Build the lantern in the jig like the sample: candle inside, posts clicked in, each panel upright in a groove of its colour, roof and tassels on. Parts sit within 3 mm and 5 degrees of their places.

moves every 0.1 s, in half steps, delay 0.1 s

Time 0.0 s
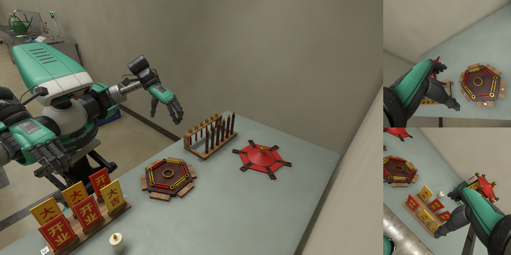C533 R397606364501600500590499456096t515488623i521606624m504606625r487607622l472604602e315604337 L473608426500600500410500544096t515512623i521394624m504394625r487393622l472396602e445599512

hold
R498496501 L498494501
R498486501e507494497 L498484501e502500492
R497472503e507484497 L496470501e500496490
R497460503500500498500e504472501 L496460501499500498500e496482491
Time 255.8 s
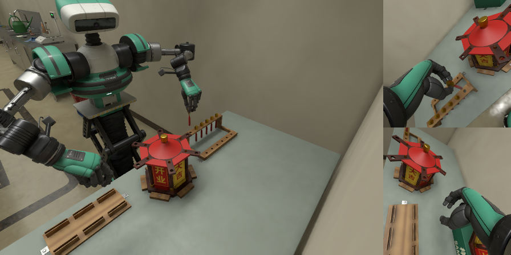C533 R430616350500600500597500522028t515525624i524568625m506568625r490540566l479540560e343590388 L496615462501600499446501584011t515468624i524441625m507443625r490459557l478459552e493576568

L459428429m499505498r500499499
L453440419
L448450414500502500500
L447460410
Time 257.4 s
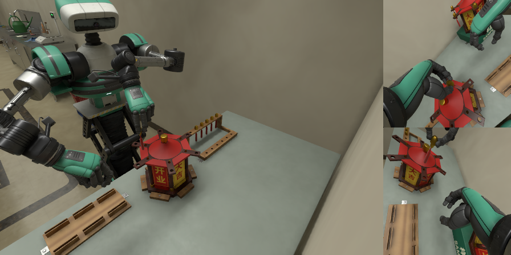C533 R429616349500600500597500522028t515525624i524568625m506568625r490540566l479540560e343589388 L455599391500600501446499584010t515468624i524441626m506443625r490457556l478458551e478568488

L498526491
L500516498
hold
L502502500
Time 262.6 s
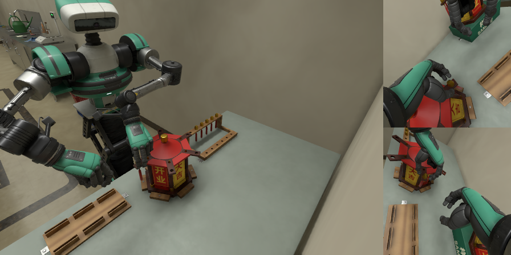C533 R430616349500600500597500522028t515525624i524568625m506568625r490540566l479540560e343589388 L452628386497600497447501584031t515476624i524430626m506430626r490460562l478460556e476581487

L500486502r500500502
L500464502r500500502
L503444507r500500502l501500501
L508436516r500500502
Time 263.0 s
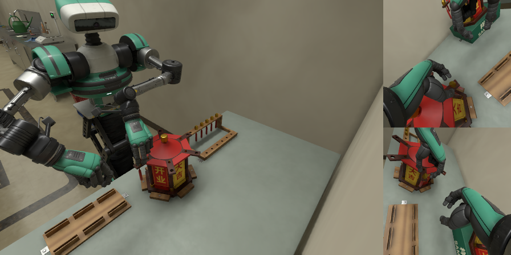C533 R430616349500600500597500522028t515525624i524568625m506568625r490540566l479540560e343589388 L452624386498600497447502585031t515476624i524431626m506430626r490460564l478460558e476580487

L521436534
L533444553l500501501
L545456572e551484561
L553470588502500500500e557486579
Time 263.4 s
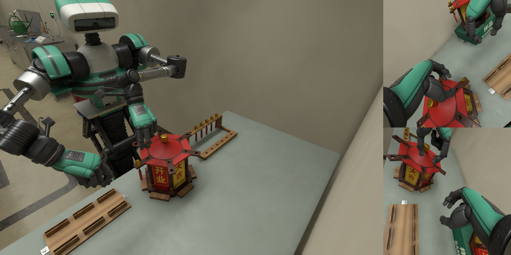C533 R429616349500600500597500522028t515525624i524568625m506568625r490540566l479540560e343589388 L457611394498600496446502584031t515476624i524431626m506430626r490460566l479461559e482575492

L559484598e557494591
L561494600e552502603
L560504602502500499500
L561510600
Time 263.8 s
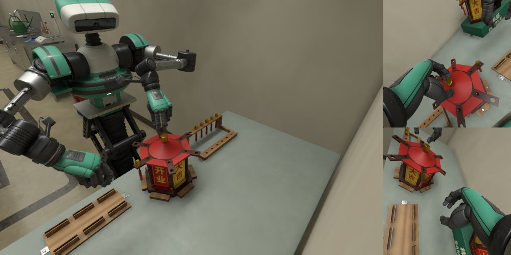C533 R430616349500600500597500522028t515525624i524568625m506568625r490540566l479540560e343590388 L469608414498600497446502584031t515476624i524431626m506430626r490460566l479461560e493574510

L561518600
L561524600504500501500
L561530600504500499500e506502614
L560534596
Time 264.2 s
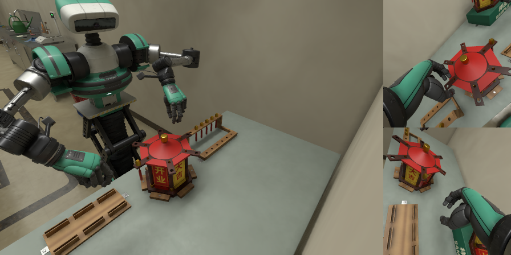C533 R430616349500600500597500522028t515525624i524568625m506568625r490540566l479540560e343590388 L482612435499600498446501584031t515476624i524431626m506430626r490460566l479461560e499577534

L558536594
L556542593
L555550591502500499500
L551558588
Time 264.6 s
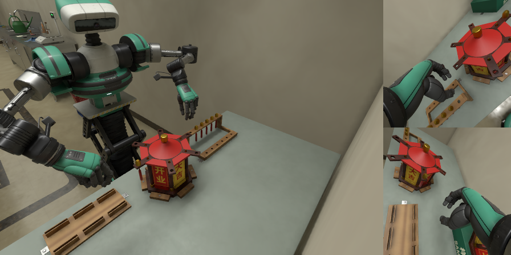C533 R430616349500600500597500522028t515525624i524568625m506568625r490540566l479540560e343590388 L494620455499600499446501584031t515476624i524431626m506430626r490460566l479461560e497577558

L547568579
L541578569
L533582551
L519582531
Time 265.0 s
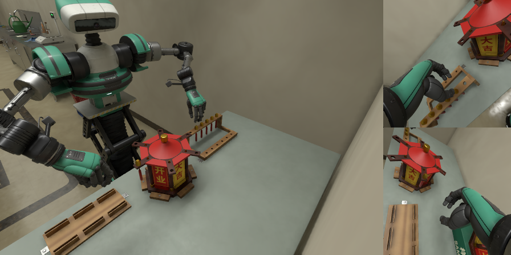C533 R429616350500600500597500522028t515525624i524568625m506568625r490540566l479540560e343590388 L503635471500600499446500584031t515476624i524431626m506430626r490460566l479461560e489577576

L509570514
L501550504
L500528500
hold
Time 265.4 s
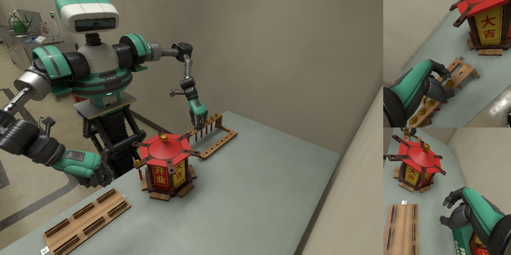C533 R430616349500600500597500522028t515525624i524568625m506568625r490540566l479540560e343590388 L505648473500600499446500584031t515476624i524431626m506430626r490460566l479461560e488579578

L500502500
hold
hold
Lt500495500i500506500m500506500
hold
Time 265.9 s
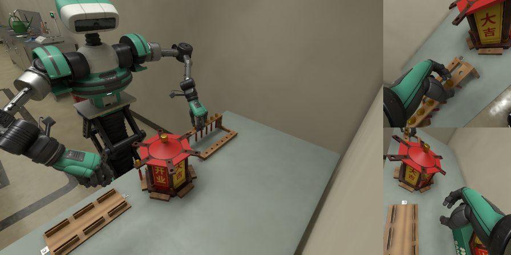C533 R430616349500600500597500522028t515525624i524568625m506568625r490540566l479540560e343590388 L505649473500600499446500584031t515476624i524431626m506430626r490460566l479461560e488579577

Lt500495500i500506500m500506500
L498500500502500500500t500495500i499502499m500506499
Lt500496500m500501499
L498500501t500496500
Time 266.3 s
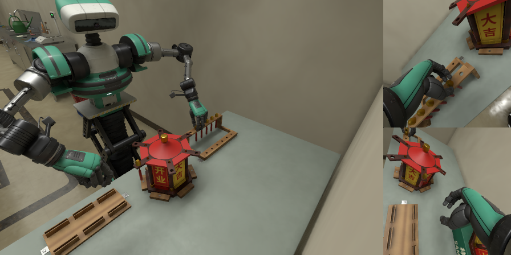C533 R430616349500600500597500522028t515525624i524568625m506568625r490540566l479540560e343590388 L505649473500600500446500584020t515470625i524434626m506436626r490460566l479461560e488579577

Lt500498499i500504499m500503499
Lt500493497i500507498m500506498r500500498l500499498
Lt501488496i499510498m499509497r500500497l501500497
Lt501486496m499509497l501499497
L498492501t501489497i499510498r500500497l501499497
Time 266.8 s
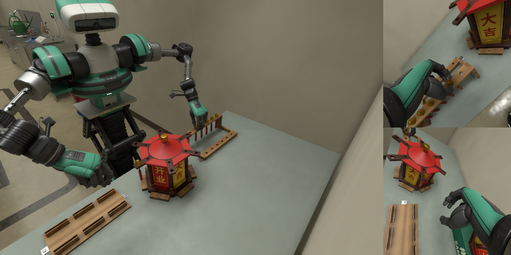C533 R430616349500600500597500522028t515525624i524568625m506568625r490540566l479540560e343590388 L505649473500600500446500584016t515466623i524434626m507436626r490460565l479461558e488580577

L497476503r500500497
L500456502r500500497l500500498
L500440500t501490497r500500497l500500498
L500430498t501489497i499508498l500500498
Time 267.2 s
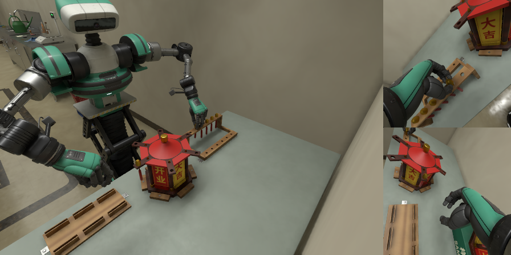C533 R430616350500600500597500522028t515525624i524568625m506568625r490540566l479540560e343590388 L505644474500600500446500584011t515465623i524437626m506440624r490460561l479460555e488578578

L498426500t501493498m500503499r500499497l500499498
L499426498t500497499i499503499m500503499l500499498
L499422496t499510504i501497502m501497503r500500507l500501507
L497430485500500500500t499507504i501500502m501500503e509486486
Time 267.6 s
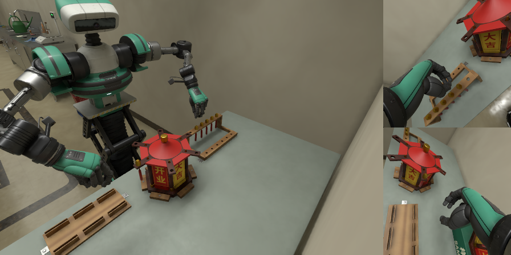C533 R429616349500600500597500522028t515525624i524568625m506568625r490540566l479540560e343590388 L505630473500600500446500584000t516455621i523444624m506445623r490459558l479459552e487575579

L497460487t499505503i501501501e509486488
Lt500498501i500505500m500505500e504496493
Lt500495500i500506500m500506500
L500500500
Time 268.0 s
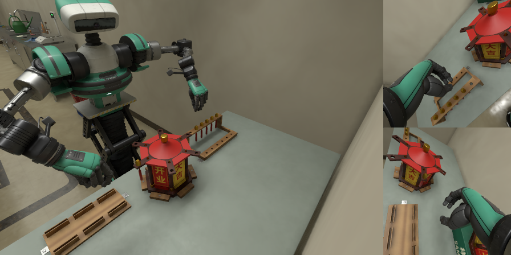C533 R429616349500600500597500522028t515525624i524568625m506568625r490540566l479540560e343590388 L505620471500600500446500584001t515461624i524445625m507445626r490460566l479461560e489573577

Lt500495499i499503499m500503499l500500499
Lt501489496i498505498m499506497r500500497l500500497
Lm499505497l501500497
L500504502t501493498i499503499m499503498
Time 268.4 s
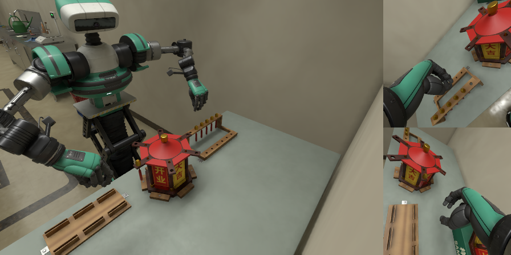C533 R430616350500600500597500522028t515525624i524568625m506568625r490540566l479540560e343589388 L505620471500600500446500584000t515458624i523449625m507449625r490460565l478461559e489573577

L499512504t500503500i500495500m500495500r500500501l501500501
L501526504t500515500i501488500m500485500r500500502l500500502
L501536504t500519500i502483500m500482500
L503546505i500486500m500486500r500500502
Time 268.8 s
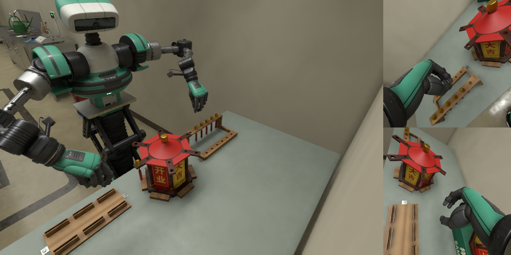C533 R429616349500600500597500522028t515525624i524568625m506568625r490540566l479540560e343589388 L505623472500600500446500584001t515460624i523444625m506444625r490460564l479461558e488574578

L503550505l500500501
L501554506i499497500
L501552504
L501550504
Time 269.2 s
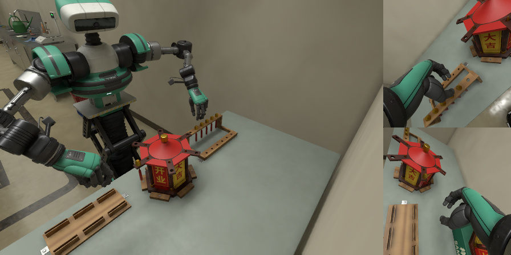C533 R430616349500600500597500522028t515525624i524568625m506568625r490540566l479540560e343589388 L505633473500600500446500584030t515476624i523431625m506431625r490460566l479461559e488575578

L500546502
L500542500
L500538500
L500532500
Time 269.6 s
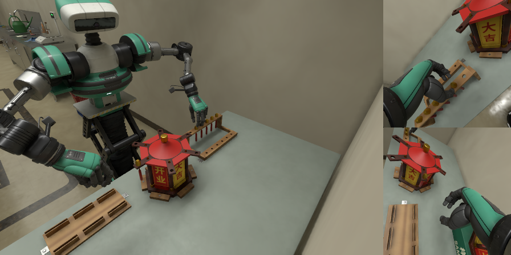C533 R430616349500600500597500522028t515525624i524568625m506568625r490540566l479540560e343589388 L505643473500600500446500584031t515476624i523430625m506430625r490460566l479461560e488578577

L500524500
L500516500
hold
hold
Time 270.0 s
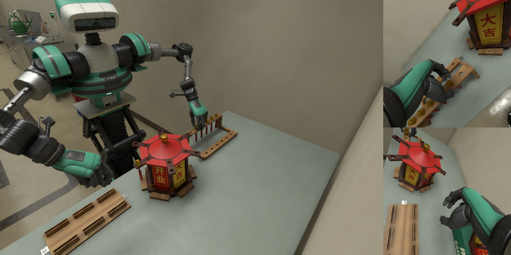C533 R430616349500600500597500522028t515525624i524568625m506568625r490540566l479540560e343589388 L505649473500600500446500584031t515476624i523430625m506430625r490460566l479461560e488580577

hold
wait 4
L499500498t500495500i500505500m500504500
Lt500490500i500510500m500510500
L498500500t500497500i500501500m500501500
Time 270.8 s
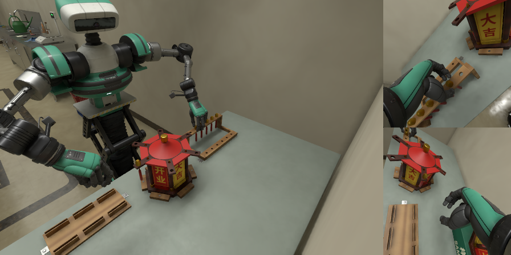C533 R430616349500600500597500522028t515525624i524568625m506568625r490540566l479540560e343589388 L505649473500600500446500584026t515474624i524433625m506432625r490460566l479461560e488580576

Lt500493499i500503499m500502499r500500498l500500498
Lt501489497i499505498m500503498r500500497
Lt501486496i499508498m500507498l501500497
Lr500500497
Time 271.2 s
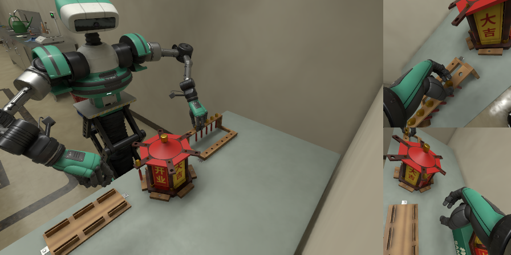C533 R430616349500600500597500522028t515525624i524568625m506568625r490540566l479540560e343589388 L505649473500600500446500584020t515470624i524434625m506436625r490460564l479461558e488580576

Lr500500497l501499497
hold
Li499508498r500500497l500500498
Ll500500498
Lr499500497l500500498
hold
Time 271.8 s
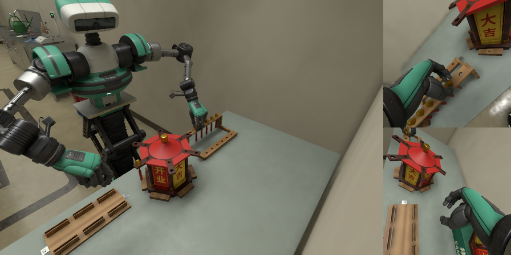C533 R430616349500600500597500522028t515525624i524568625m506568625r490540566l479540560e343589388 L505649473500600500446500584020t515470624i524434626m506436625r491460559l479460554e488580576

Lr500499498l500499498
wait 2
L498498500r499499499l500499499
hold
L500496500
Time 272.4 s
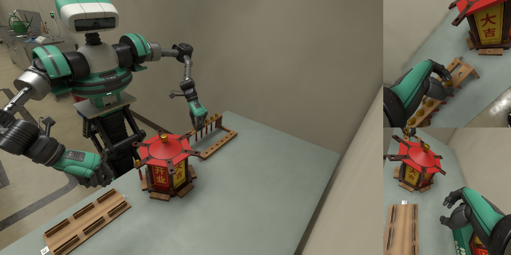C533 R430616349500600500597500522028t515525624i524568625m506568625r490540566l479540560e343589388 L505649473500600500446500584015t515467623i524434626m506438624r490459557l478459551e488580576

L500498500i499510497m500503499r500498499
hold
Li500505499m500504498
Lt501490497
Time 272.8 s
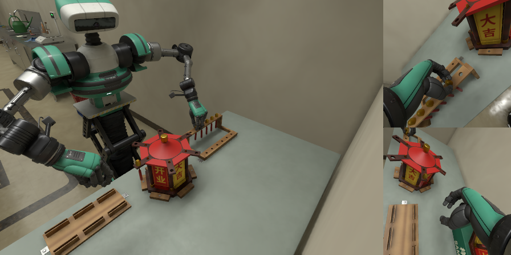C533 R429616350500600500597500522028t515525624i524568625m506568625r490540566l479540560e343589388 L505649473500600500446500584012t515466623i523438625m506439624r490457556l478458551e488580576

Lm500505498
L500498500
L500490498
L500480498
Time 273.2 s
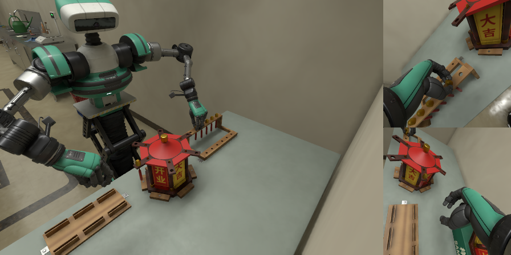C533 R429616350500600500597500522028t515525624i524568625m506568625r490540566l479540560e343589388 L505649473500600500446500584012t516466623i524438625m506439624r490457556l478458551e488580576

L503468497
L503460495
L501452494
L502444492
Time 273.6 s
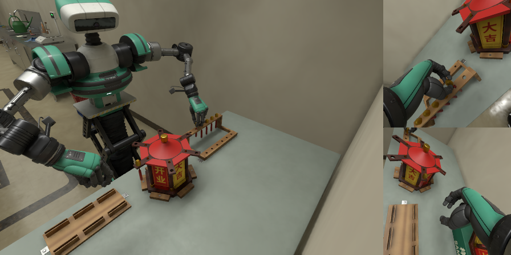C533 R430616349500600500597500522028t515525624i524568625m506568625r490540566l479540560e343589388 L505642472500600500446500584012t516466623i524438625m506439624r490457556l478458551e488578577

L504438493
L504436493
L500432492
L496426489
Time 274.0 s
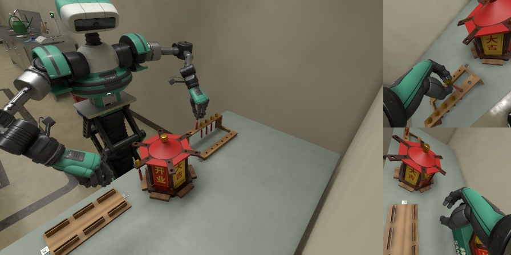C533 R430616349500600500597500522028t515525624i524568625m506568625r490540566l479540560e343589388 L506629470500600500446500584012t516466623i524438625m506439624r490457556l478458551e489576577

L492428473498500500500e514488475
L488432454e524490460
L483440430497500497500
L480450411496500499500
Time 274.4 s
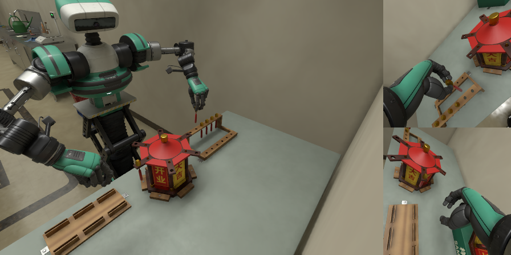C533 R429616350500600500597500522028t515525624i524568625m506568625r490540566l479540560e343589388 L504614463500600499446501584012t516465623i524438625m506439624r490457556l478458551e492574572

L477458398494500499500
L474468393
L472476391495500497500
L472482391495500497500e508498389
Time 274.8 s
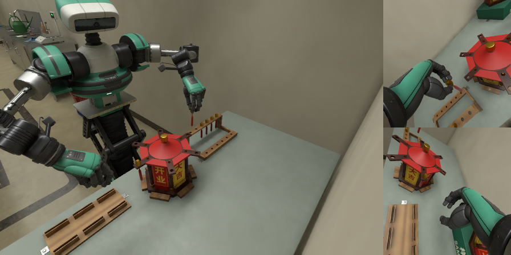C533 R430616349500600500597500522028t515525624i524568625m506568625r490540566l479540560e343589388 L499606442501600496446504584012t516465623i524438625m506439624r490457556l478458551e498575551

L472488391493500496500e499496397
L473492389493500496500e492492395
L473496389
L473498389495500497500
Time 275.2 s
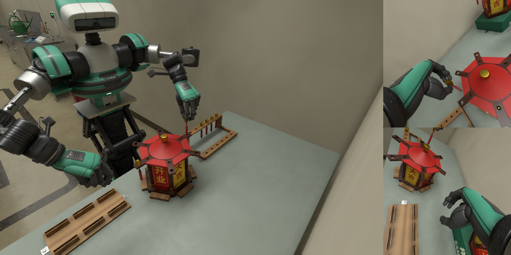C533 R430616350500600500597500522028t515525624i524568625m506568625r490540566l479540560e343589388 L494604419503600492446508584012t516465623i524438625m506439624r490457556l478458551e498574528

L473500389492500498500
L473502389492500498500
L476504394
L478506402495500497500
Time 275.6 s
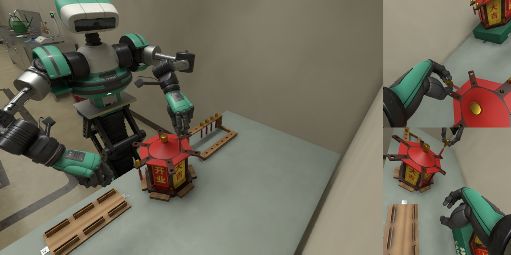C533 R430616349500600500597500522028t515525624i524568625m506568625r490540566l479540560e343589388 L488604395504599489447511584012t516465623i524438625m506439624r490457556l478458551e491574507

L483506424e457492439
L489504450
L497500477
hold
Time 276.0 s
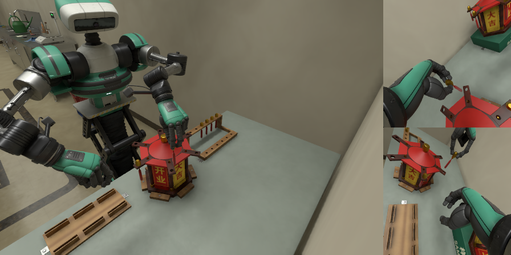C533 R429616349500600500597500522028t515525624i524568625m506568625r490540566l479540560e343589388 L484605381505599488447513584012t516465623i524438625m506439624r490457556l478458551e482572492

hold
hold
L491504494
L484508488
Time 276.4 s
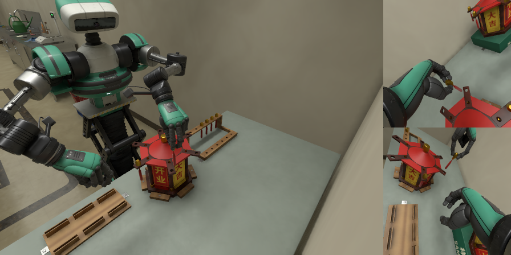C533 R430616350500600500597500522028t515525624i524568625m506568625r490540566l479540560e343589388 L484605381505599487447514584012t516465623i524438625m506439624r490457556l478458551e482572492

L484512490
L493512494
L496510499
L500508500
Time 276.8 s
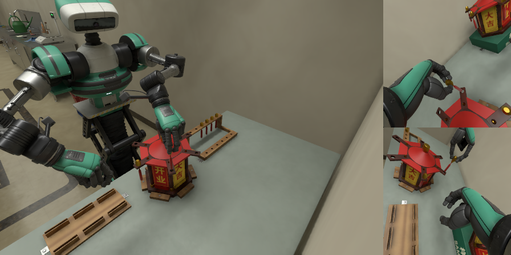C533 R429616349500600500597500522028t515525624i524568625m506568625r490540566l479540560e343589388 L482608379506599487447514584012t516465623i524438625m506439624r490457556l478458551e480573490

L500510502
L500512500
L500508500
hold
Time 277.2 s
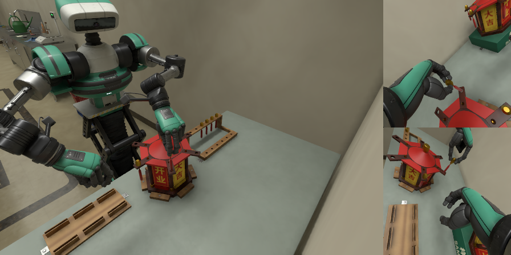C533 R430616349500600500597500522028t515525624i524568625m506568625r490540566l479540560e343589388 L482610379505599487447514584012t516465623i524438625m506439624r490457556l478458551e480575490

hold
L500510500
L500522500500500502500
L502538500
L504546501498500501500
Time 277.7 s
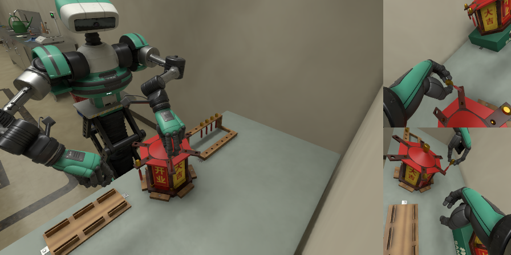C533 R429616349500600500597500522028t515525624i524568625m506568625r490540566l479540560e343589388 L481612379505599487447514584012t516465623i524438625m506439624r490457556l478458551e480576490

L503554503498500501500
L501552502499500504500t502489497i499505499e501520504
L502544500
L502534500
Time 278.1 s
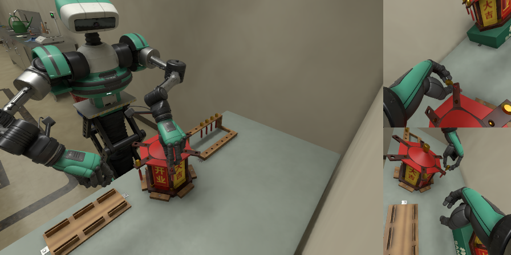C533 R430616349500600500597500522028t515525624i524568625m506568625r490540566l479540560e343589388 L482623379503599486447513584012t516465623i524438625m506439624r490457556l478458551e480581491

L500524500t501489497i499506498m500506498
L500514500
L500504500
hold
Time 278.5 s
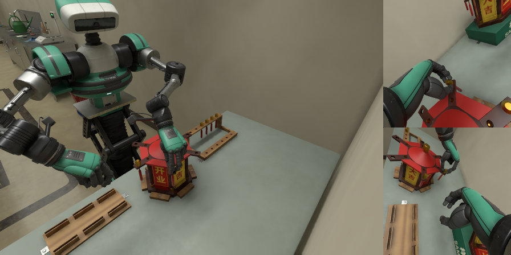C533 R429616349500600500597500522028t515525624i524568625m506568625r490540566l479540560e343589388 L482628379503599486447513584011t517465624i524438625m507439624r490457556l478458551e480583491

hold
Lt500494498i499503499m500503499
Lt499500500i500501500m500501500
Lt500501500i500499500m500499500
Lt500502500i500498500m500498500
